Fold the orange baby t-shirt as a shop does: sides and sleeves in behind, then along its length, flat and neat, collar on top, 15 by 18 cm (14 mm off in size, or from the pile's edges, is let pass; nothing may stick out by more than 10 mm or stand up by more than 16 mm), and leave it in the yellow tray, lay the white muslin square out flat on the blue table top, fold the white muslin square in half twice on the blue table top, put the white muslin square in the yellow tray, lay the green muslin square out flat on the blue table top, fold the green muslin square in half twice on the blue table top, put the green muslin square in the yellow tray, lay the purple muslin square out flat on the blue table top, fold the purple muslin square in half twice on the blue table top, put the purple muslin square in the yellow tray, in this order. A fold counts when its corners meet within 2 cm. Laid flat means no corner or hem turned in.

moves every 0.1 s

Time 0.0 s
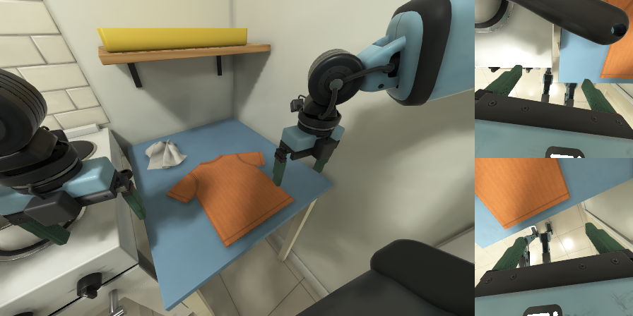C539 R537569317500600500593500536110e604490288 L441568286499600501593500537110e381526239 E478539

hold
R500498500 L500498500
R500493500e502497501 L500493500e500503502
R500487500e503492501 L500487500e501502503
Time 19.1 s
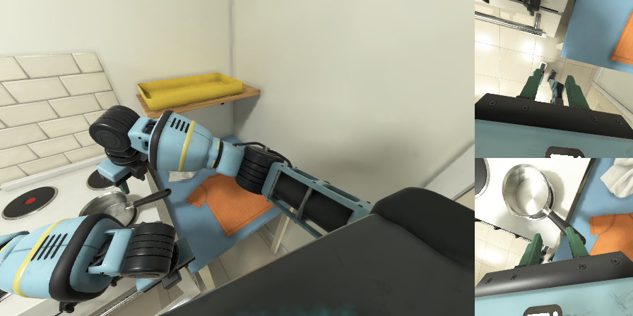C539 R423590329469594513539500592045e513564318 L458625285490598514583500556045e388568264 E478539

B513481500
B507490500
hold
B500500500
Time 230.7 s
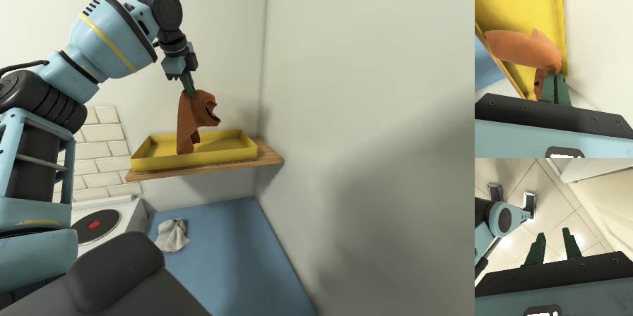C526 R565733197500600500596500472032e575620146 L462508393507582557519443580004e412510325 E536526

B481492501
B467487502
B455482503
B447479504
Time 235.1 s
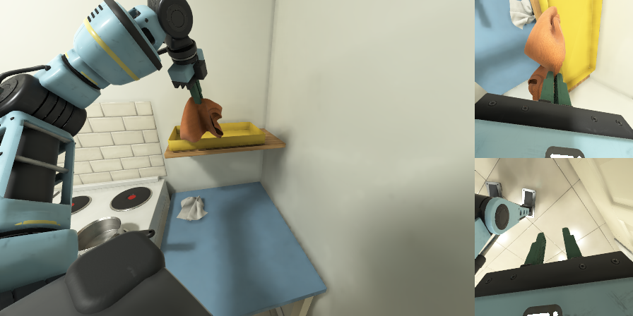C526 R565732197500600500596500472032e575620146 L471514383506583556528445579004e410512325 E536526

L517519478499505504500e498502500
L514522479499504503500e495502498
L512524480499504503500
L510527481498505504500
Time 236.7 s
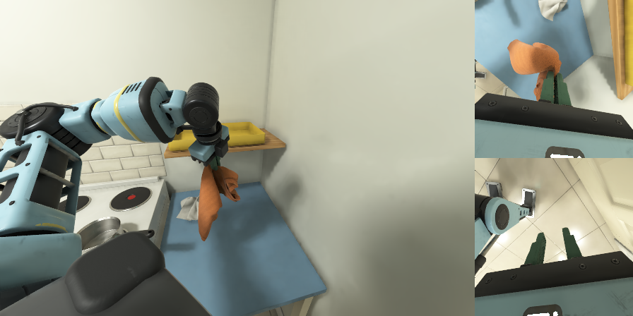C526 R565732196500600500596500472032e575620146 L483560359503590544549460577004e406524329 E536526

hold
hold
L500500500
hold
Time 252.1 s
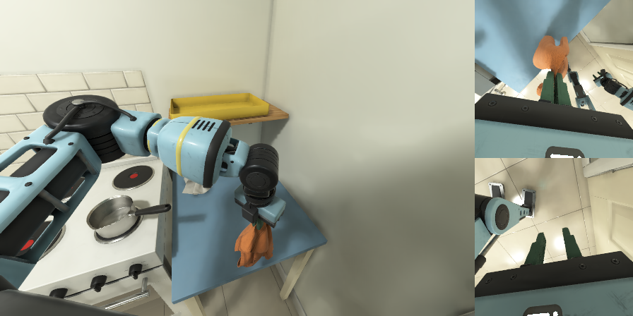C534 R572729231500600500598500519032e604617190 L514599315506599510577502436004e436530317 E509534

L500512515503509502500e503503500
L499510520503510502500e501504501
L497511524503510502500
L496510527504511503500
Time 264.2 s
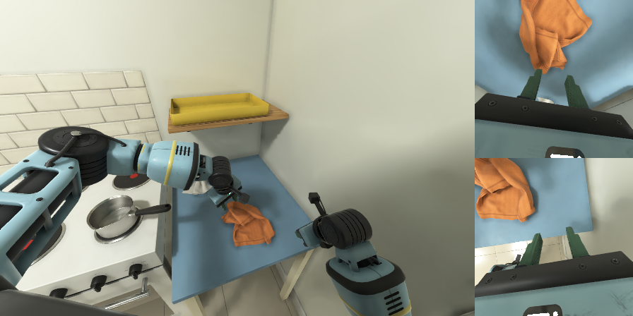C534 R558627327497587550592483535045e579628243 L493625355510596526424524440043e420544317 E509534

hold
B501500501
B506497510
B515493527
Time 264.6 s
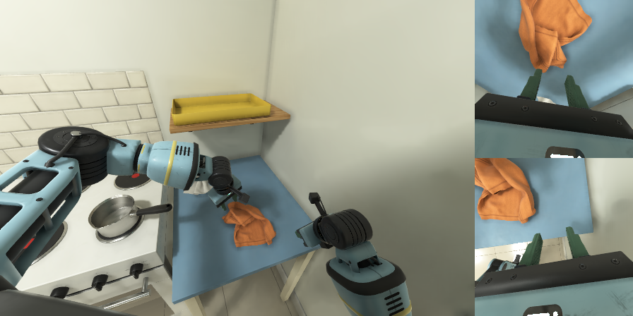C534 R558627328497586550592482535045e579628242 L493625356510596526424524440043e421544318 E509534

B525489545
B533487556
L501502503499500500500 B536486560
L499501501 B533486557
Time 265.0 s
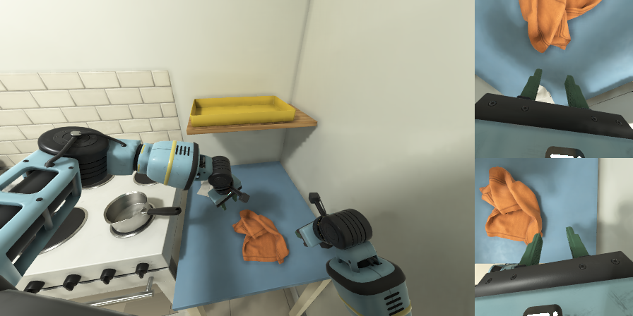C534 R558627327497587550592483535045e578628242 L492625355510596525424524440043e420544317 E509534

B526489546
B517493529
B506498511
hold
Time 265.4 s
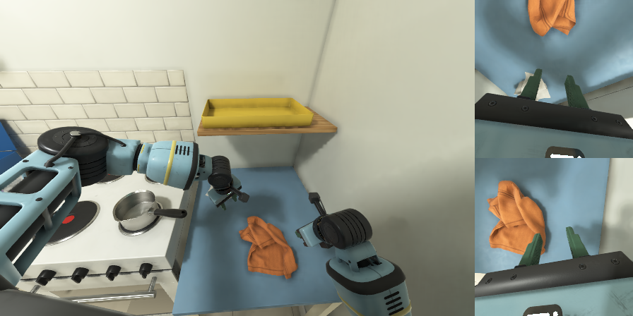C534 R558627327497587550592483535045e578628242 L492625355510596525424523439043e419544317 E509534

hold
L500499499
hold
hold
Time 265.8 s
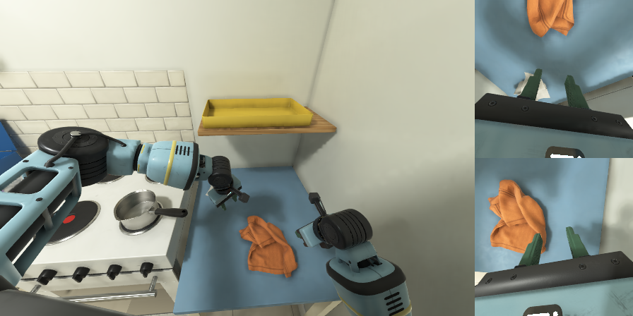C534 R558627327497587550592483535045e579628242 L492625355510596525424524439043e420544317 E509534

hold
hold
R500503499 L500503499e498508501
R500513499498500500500e506507500 L500514498498500500500e491534505
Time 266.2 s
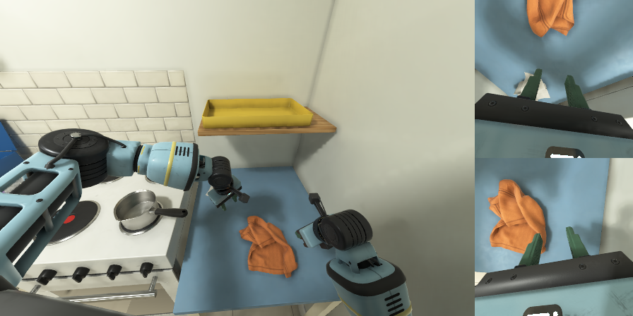C534 R558627327497586550592483535045e579628242 L493625355510596525424524440043e420545317 E509534

R500523498e511516502 L500526497497500500500e486560509
R500527499e513523504 L499529498e485570510
R500520501e512524507 L499520501501500500500e487565507
R500510502502500500500e510521511 L500509503503500500500e491555504
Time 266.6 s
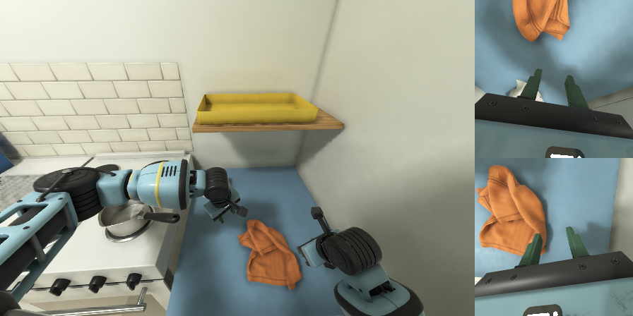C534 R556629315497588548592483535045e582626231 L491628342510597523424522439043e412562309 E509534

R501502503502500500500e510512510 L500501503503500500500e496541500
R500496502502500500500e507503507 L501495503e499523498
R500496501e503498502
Re501499498 L500502500
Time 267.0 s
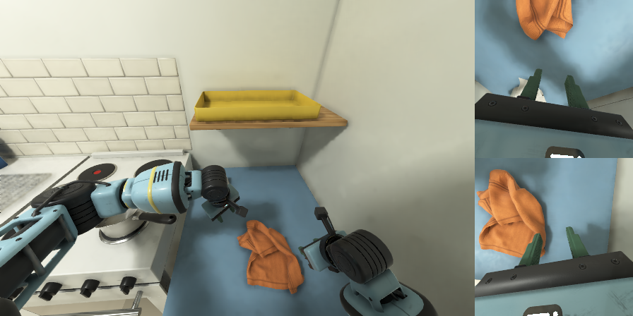C534 R556625313497586550592482535045e584627232 L490623341510596525424523440043e411571306 E509534

hold
hold
E493504
E475513
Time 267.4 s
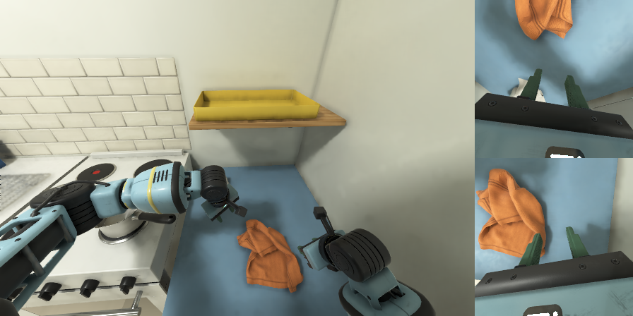C535 R555625314497586550592483536045e584626233 L489624341509596525425523438043e410571305 E508535

E456522
E452524
L500500500
hold
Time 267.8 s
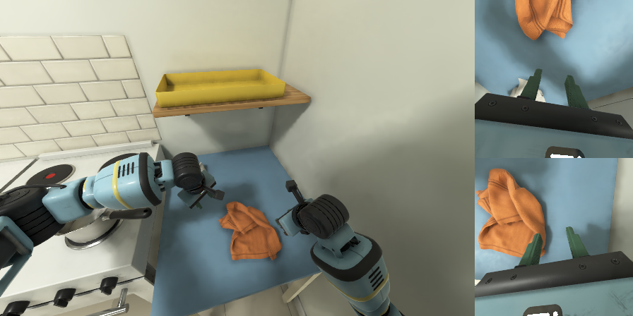C540 R539624323488586549584483551045e582625248 L470622338505596526436523426043e398569289 E498540

hold
hold
hold
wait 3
Le499486503
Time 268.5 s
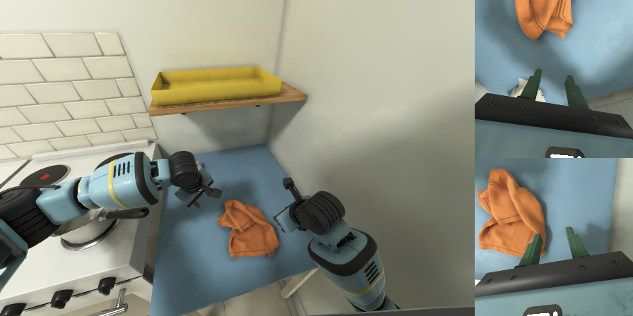C540 R538623323487586549583483552045e582624249 L468622338505596526437523426043e397569288 E497540

Le499474506
Le499470507
L500501500500500500500e501471506
Le503470506
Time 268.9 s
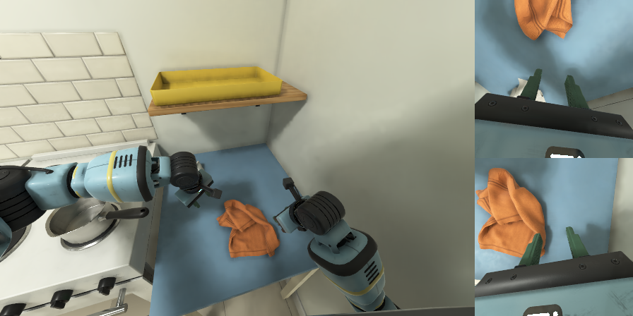C540 R538623323488586549583483552045e582625249 L468622338505596527437524426043e397557291 E497540

Le505469505
Le506471505
Le508470504
L500500499e510471504
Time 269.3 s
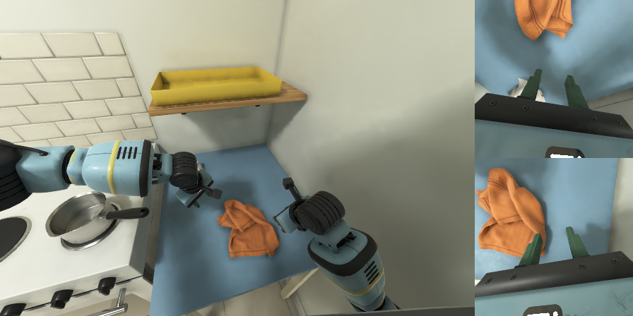C540 R538624323488586549583483552045e582624249 L468622338505596526437523426043e400545293 E497540

Le512469503
Le513473503
hold
hold
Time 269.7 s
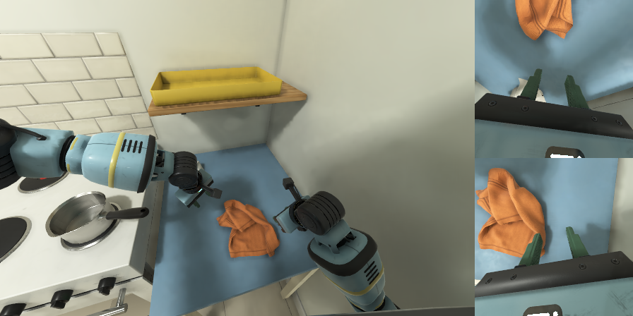C540 R538624323487586549583483552045e582624249 L468622338505596526437523426043e404534294 E497540

hold
hold
hold
R499500502500498499500 L498499501500499500500e500497499
R498500503500495497500 L496498502499497499500e499496499
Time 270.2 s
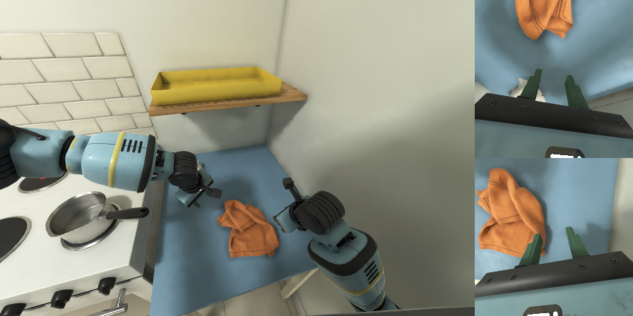C540 R538624324487587549583482553045e582624250 L468622338505596526438523425043e404534294 E497540

R497499504500494496500 L496498503499496499500
R497501504500493496500 L495499502498496499500
R496498506501492496500 L495496503499496499500
R496500505500492496500 L495497503498496499500
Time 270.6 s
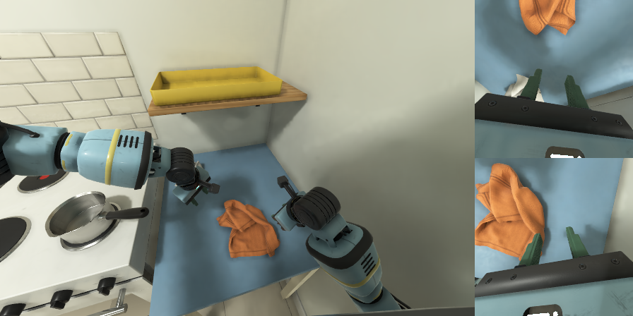C540 R536623325488587548575477561045e583623253 L466620339505597525443523421043e403533293 E497540

R496500505500491495500 L494497503498495499500
R495499506501490494500 L494497503498495499500
R494499507501489494500 L494497503498495499500
R494500507500489495500 L494496503498494499500
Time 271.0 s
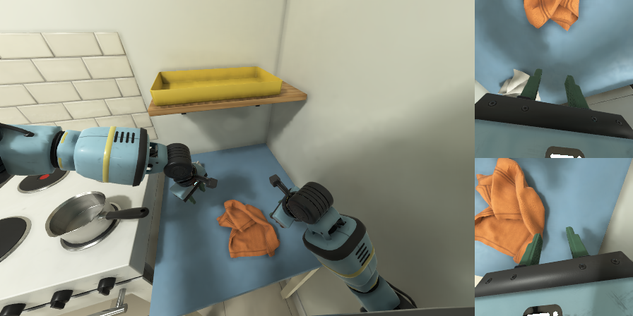C540 R535623327488588547566471570045e585620258 L464619340505597522448522417043e402533293 E497540

R494500506500488494500 L493496504498494499500
R494500507501488494500 L493496504498494499500
R493499507501487494500 L493497504498493498500
R493500507500487493500 L493497503498492498500
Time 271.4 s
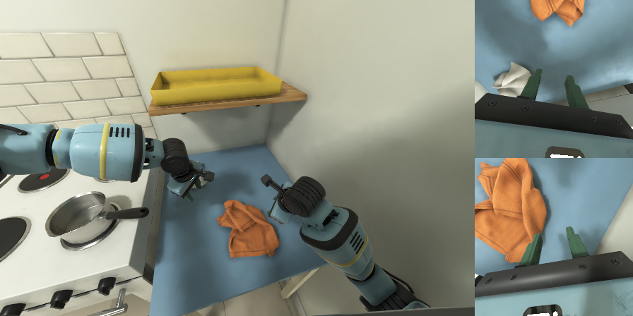C540 R532623331488588545547465581045e586617263 L461617342505598520458520412043e400533292 E497540

R492499507500486493500 L493497503498492499500
R491500508501485494500 L493497503498493499500
R491500508501485494500 L494498503498492498500
R491500507500485493500 L494498502498492498500
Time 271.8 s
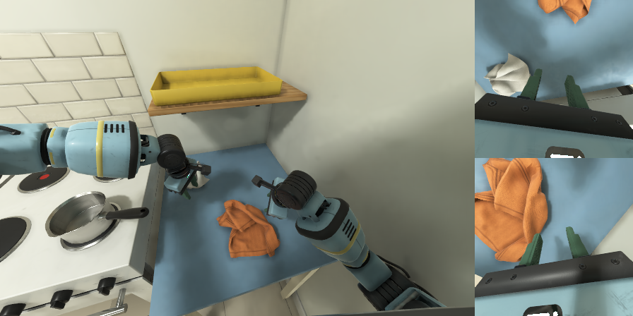C540 R528623334488589543524461589045e586614269 L458616343505598517469518407043e398533291 E497540

R490499507500484493500 L494499502498492499500
R489500507500484494500 L495500501498492499500
R490500507500484494500 L495500501498491499500e500498499
R489499507500483494500 L495500501499491499500e500497499
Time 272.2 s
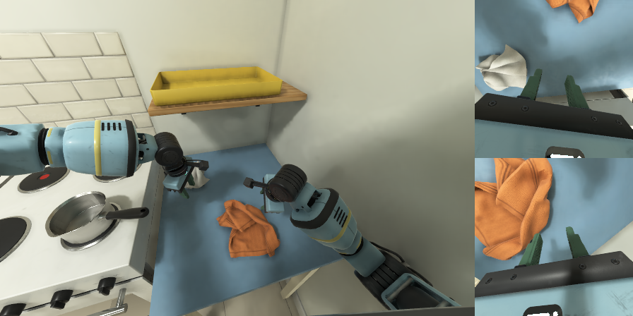C540 R524623337487591540499460591045e585610275 L455616344505599515481515403043e398534291 E497540

R489499507500483494500 L496500501499491499500
R489502506500483494500 L495502500498491499500
R488500507500482495500 L495499501498491498500
R488500506500482495500 L495499501498491498500
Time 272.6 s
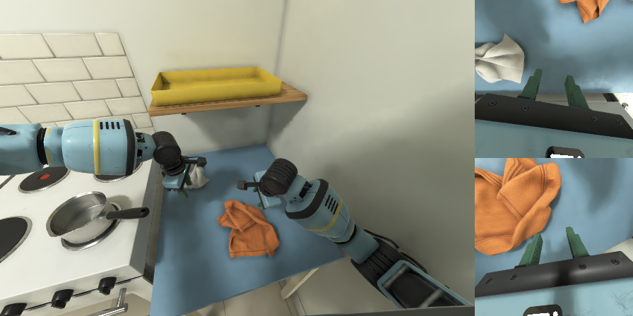C540 R519623340485592536472461588045e584606280 L453616344505599513495514401043e397534290 E497540

R488500505500483495500 L496500500498491499500
R488501505499483495500 L496500500499491499500
R488501505499483495500 L496500501499491499500
R488502505499483495500 L495500501499491499500
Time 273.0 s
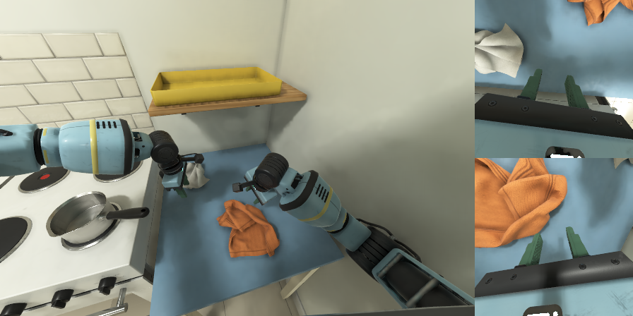C540 R514624343484594531447465577045e582601285 L452616344505599512508511401043e396534290 E497540

R487503505499483496500 L496500501499491499500
R487504504499483496500 L496500500499491499500
R488504503500483495500 L497500500498491499500e501496500
R488504503500484495500 L497500500498492499500
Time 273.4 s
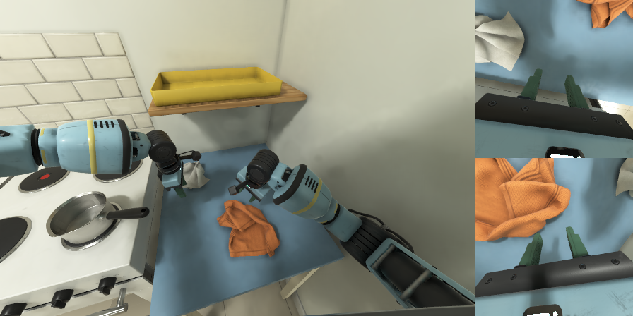C540 R508625344484595526427471562045e578598289 L450616344505599510522509403043e395534290 E497540

R487505503499484496500 L498500500499492499500
R487506503499485496500 L497500500499492499500
R487506503499485496500 L497500500499492499500
R488505502499486496500 L498500500499492500500
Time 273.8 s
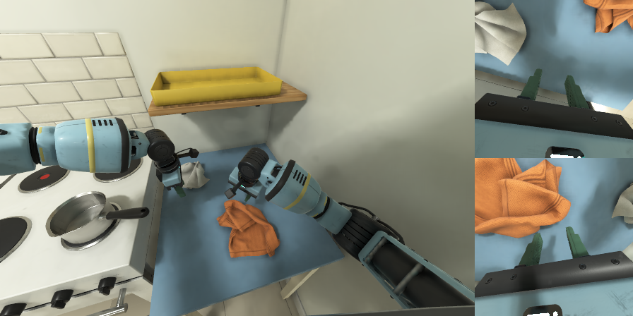C540 R503628346484597521413477543045e573594293 L449616345506599509533507406043e395533289 E497540

R489505502499486496500 L498501500499493500500
R488506502499486497500 L499500500499493499500
R489506502499487497500 L498500500500493499500
R489505501499488497500 L498500500500494500500
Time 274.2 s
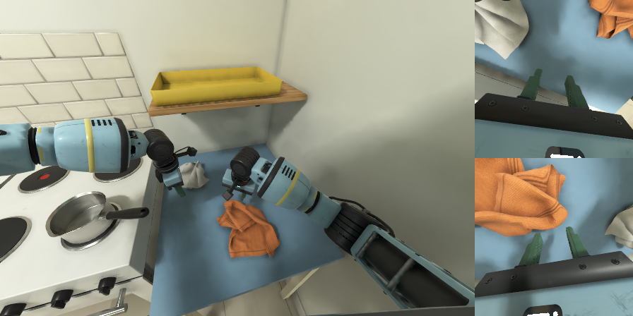C540 R498630346486598516405482525045e568591295 L448616344505599509543506410043e395533289 E497540

R490505501499489497500 L499500500499494500500
R491505501499490497500 L500500500499494500500
R492505501499490497500 L500500500500495500500
R492504501499490497500 L499500500500495500500
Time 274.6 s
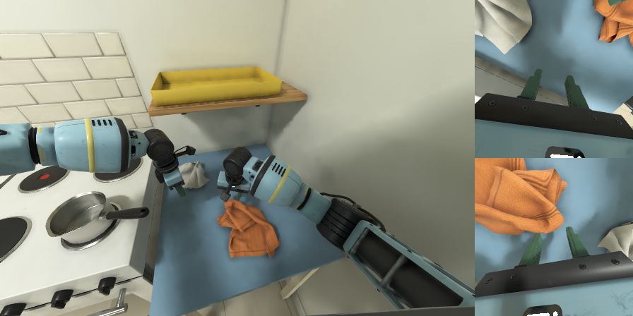C540 R494632347488599512401487510045e563589297 L448616344505600509551505414043e395533289 E497540

R492504501499491498500 L499500500500495499500
R493504501499493498500 L499500500500496499500
R494504500499494498500 L500500500500496500500
R495502500499494498500 L500500500500497500500
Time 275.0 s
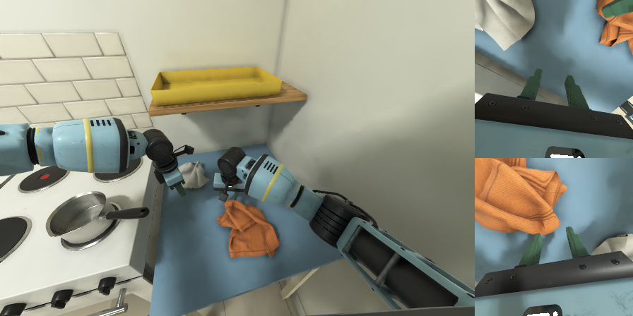C540 R491634347490599509400491498045e558587297 L448616344505599509557505418043e395533289 E497540

R497501500500496499500
L500500500
hold
R500500500
hold
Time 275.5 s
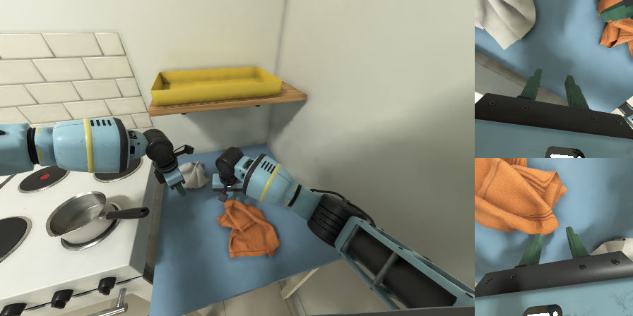C540 R490634347491599509401491495045e557587298 L448616344505599509558505418043e395533289 E497540

R500500500500503500500
R500500499499505501500
R500500499499507501500
R500500499499508500500
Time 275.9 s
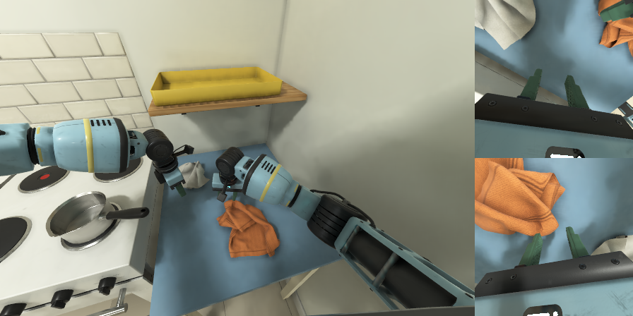C540 R490634347491599509400491501045e557587297 L448616344505599509558505418043e395533289 E497540

R500499499499508500500
R500499499499509501500
R500500499500510501500
R501500499500510501500
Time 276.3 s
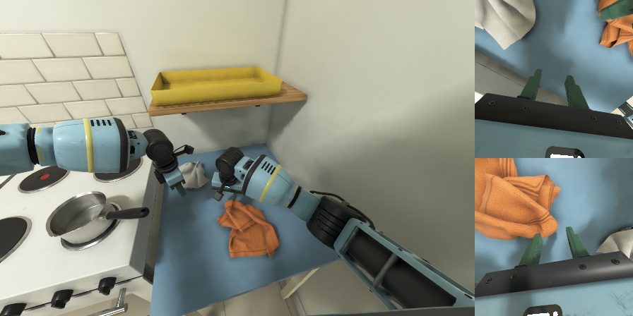C540 R490634347491599509401490513045e557588297 L448616344505599509558505418043e395533289 E497540

R501500499499511501500
R501500499498512501500
R500500499499512500500
R500499499499513500500
